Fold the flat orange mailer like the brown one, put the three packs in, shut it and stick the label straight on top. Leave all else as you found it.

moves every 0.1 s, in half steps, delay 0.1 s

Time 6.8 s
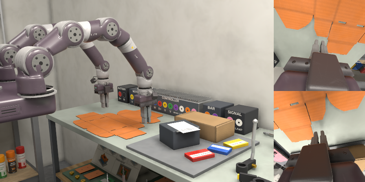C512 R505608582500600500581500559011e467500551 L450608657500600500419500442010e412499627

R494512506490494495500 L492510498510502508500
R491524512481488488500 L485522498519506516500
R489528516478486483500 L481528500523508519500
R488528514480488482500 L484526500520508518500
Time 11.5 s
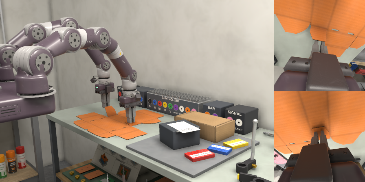C512 R487615605500600500580500560011e456509565 L454605647500600501421500438010e416496621

L537530449
L528540462
L516536476
L507522489
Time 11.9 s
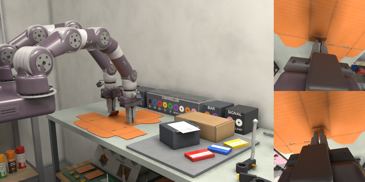C512 R487615605500600500580500560011e456509565 L462612636499600500420499439010e422503615

L501512495
L501506497
L499502498
hold
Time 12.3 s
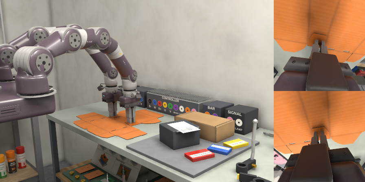C512 R487615605500600500580500560011e456509565 L463614635499600500420500439010e422504615

hold
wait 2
R498498497 L499496498
R498460497 L499458498
R499418494 L495418499
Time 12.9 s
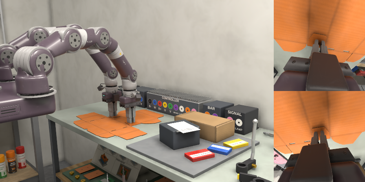C512 R487612605499600500580500560011e456507565 L463612636499600500420499439010e422502615

R497406469 L472408503
R498424438 L442424509
R499458414 L419456516500500500500
R503488400 L407486524
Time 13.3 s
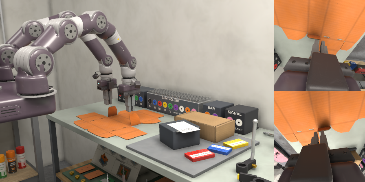C512 R486597594500600501580499560011e454490557 L452596638500600500420500439010e413486615

R507508393 L401508530
R513518394 L401518537
R518526395 L403526540
R518530403 L412528540
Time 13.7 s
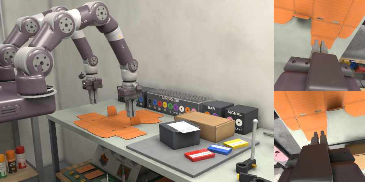C512 R489600572500600501580500560011e459485546 L432600646500600500420500440010e404483623

R511520437 L445518524
L479506508
hold
hold
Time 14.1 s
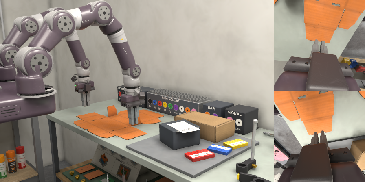C512 R490603565500600500580500560011e461486543 L425603649500600500420500439010e401484626

R499498498 L498498501
hold
R498498497
hold
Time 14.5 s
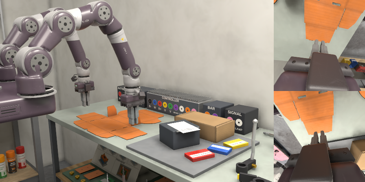C512 R490603565500600500580500560011e461486543 L425603649500600500420500439010e401484626

hold
R499498498
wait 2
R513504478494502494500 L484504517508498505500
R528510457489506490500 L470512535512496509500
R532520453486508488500 L467522539515494510500
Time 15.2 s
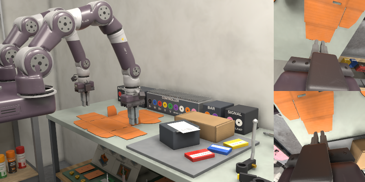C512 R491603563501600498580500559011e462486542 L424603651498600502421500439010e401484627

R526530458485510486500 L471530534516492511500
R514544473485508486500 L481542519516492511500
R507550489486508488500 L492548507515494510500
R499542498 L499540498510496505500
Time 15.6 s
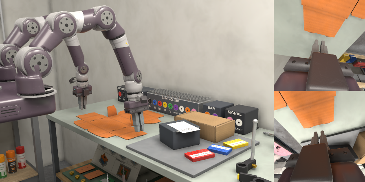C512 R497612554510598486584499554011e464494544 L419611658489598514424501435010e404493629

R494528501 L503526493
R491512508 L507512489
R486504511 L510504485
L508506486
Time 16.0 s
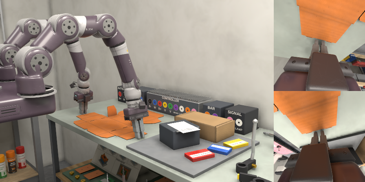C512 R496616556512598484585498553010e464497547 L419616657488598517425502434009e406496628

R495506503500500500500
hold
hold
R495500503 L504502491
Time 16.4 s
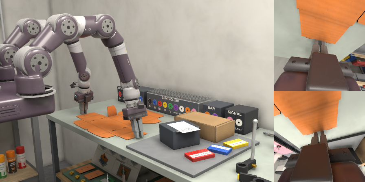C512 R495616556513598483585498553010e464498547 L420616656487598518425502434010e406496627

R495494503501500502500 L505496492497500499500
R496490505497500507500 L505492492493500504500
R494486506492502514500 L502488492490498511500
R493488504487502522500 L502488492483498518500
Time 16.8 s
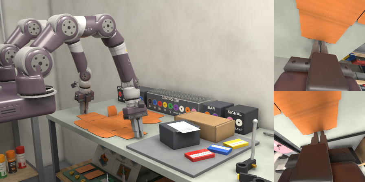C512 R496615556511597481585501553010e464497547 L420615656485597517424499434010e406496627

R494490506483498526500 L505492492478502522500
R497494507488486523500 L506494494480514517500
R497494507500476516500 L506494494484524505500
R494490506514480508500 L506490491488520488500
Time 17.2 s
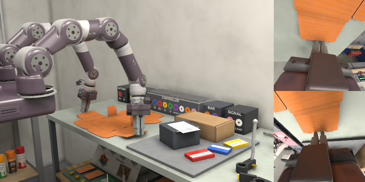C512 R496614556497595470581520555010e466501549 L420613656471595506424481439010e410499629

R491484508525490503500 L506486487489510474500
R486478511533498501500 L507478481490502468500
R482472516534502498500 L511470479492500467500
R479470520528502497500 L515470475497500472500
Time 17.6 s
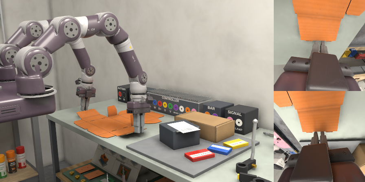C512 R495609558498599488576510565011e466492543 L421609655487599501416490447009e403491630

R478470522520500498500 L516470472499498479500
R478466522511506498500 L516466472498492489500
R480460521504512500500 L517460474498486497500
R479458520501510502500 L518458472499490498500
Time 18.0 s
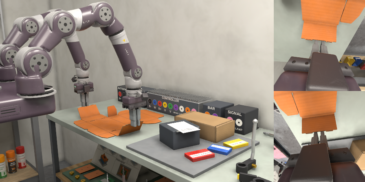C512 R492603562501600499577500563010e462486542 L424603651499600501417500444010e401485627

R478462522501504502500 L520460471
R476468526 L520468471
R477476528 L520476471
R484486519 L514486480
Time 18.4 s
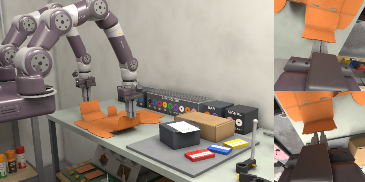C512 R487595568500600500580500560011e456479543 L429595645500600501419500441010e401478620

R495496503 L503496493
R518514475 L480514521
R536530448 L460530545
R539536434 L446536554
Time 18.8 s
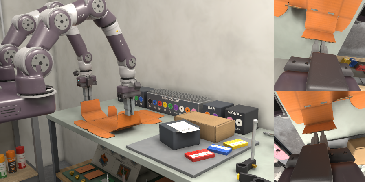C512 R488596566500600500580500560011e459481541 L427596646500600500419500441010e400480624

R527534430 L438534545
R489522432 L431520506
R451510434 L425510468
R431502441 L424502448
